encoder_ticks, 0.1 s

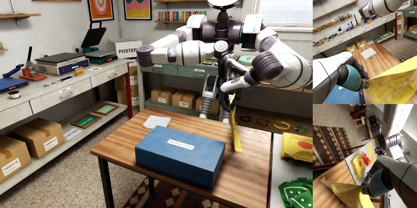R joints 100 24 -87 134 37 -65 5, 497 190 1036, 62 9 -78, -14 99 1, 0, tips 16 49 154, 26 62 154, 6 64 155. L joints 88 40 -51 82 103 -93 -49, 736 191 1035, -18 1 -98, 1 100 1, 0, tips 21 -53 154, 32 -67 156, 6 -61 154. Torso joints 475. Base. Camera 1655 294 1456, -80 -42 -42, -45 89 -2
3187,2316,1058,3568,2471,1309,2105,0,16,49,154,26,62,154,6,64,155,3045,2504,1468,2979,3215,984,1492,0,21,-53,154,32,-67,156,6,-61,154,475,0,0,2048

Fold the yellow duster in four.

3179,2358,1048,3585,2470,1343,2082,0,24,77,144,29,46,149,6,55,150,3039,2489,1461,2985,3204,1001,1503,0,25,-80,143,29,-47,148,7,-54,151,475,0,0,2048
